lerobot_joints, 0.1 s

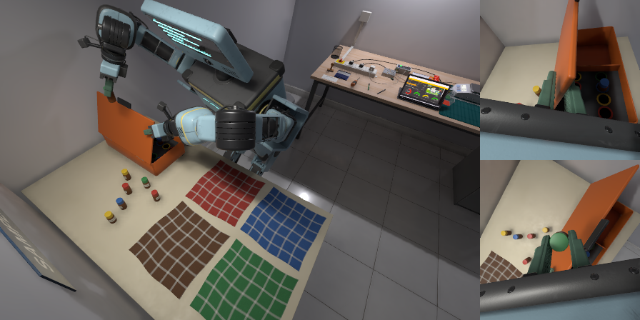R joints 162 41 -97 108 103 -105 96, 470 -228 390, 35 -24 -90, -54 -84 1, 26. L joints 151 14 -118 127 17 -31 -97, 412 -125 232, 38 -80 -46, -90 -21 -38, 14. Torso joints 390. Base. Camera 638 592 831, -49 -45 -74, -72 69 6
{"right_j1.pos": 161.8, "right_j2.pos": 41.0, "right_j3.pos": -97.2, "right_j4.pos": 108.2, "right_j5.pos": 102.6, "right_j6.pos": -104.8, "right_j7.pos": 95.7, "right_grip.pos": 23, "left_j1.pos": 151.1, "left_j2.pos": 13.7, "left_j3.pos": -118.1, "left_j4.pos": 127.1, "left_j5.pos": 17.2, "left_j6.pos": -30.9, "left_j7.pos": -96.7, "left_grip.pos": 13, "t1.pos": 390.2, "forward.pos": 0.0, "left.pos": 0.0, "turn_left.pos": 0.0}

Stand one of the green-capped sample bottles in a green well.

{"right_j1.pos": 162.7, "right_j2.pos": 41.5, "right_j3.pos": -96.5, "right_j4.pos": 110.9, "right_j5.pos": 104.4, "right_j6.pos": -105.7, "right_j7.pos": 99.0, "right_grip.pos": 20, "left_j1.pos": 151.2, "left_j2.pos": 15.3, "left_j3.pos": -118.5, "left_j4.pos": 124.4, "left_j5.pos": 19.4, "left_j6.pos": -24.7, "left_j7.pos": -96.1, "left_grip.pos": 13, "t1.pos": 390.2, "forward.pos": 0.0, "left.pos": 0.1, "turn_left.pos": 0.0}
